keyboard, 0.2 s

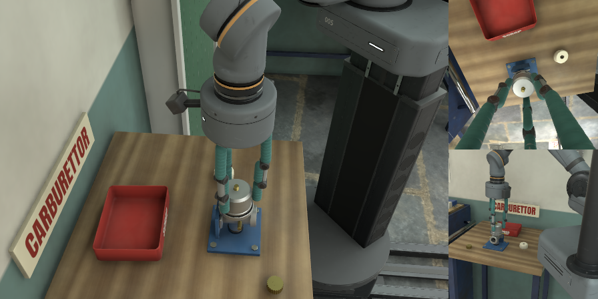R 17 515 450, 0 100 0, -43 0 90, 51. Base. Camera 619, 0 68 73, 100 0 0

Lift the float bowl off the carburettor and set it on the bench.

> r10 x5
